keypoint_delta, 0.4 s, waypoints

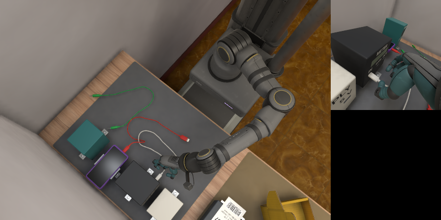R 6 1085 100, -25 89 -37, -82 1 57, 16, tips 14 19 91, 14 60 92, 5 36 62. Base. Camera 1158, 1 96 30, 100 -1 0

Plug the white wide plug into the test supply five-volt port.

R503493526542498489523497469t500500500i500500500m500500500 B500500500
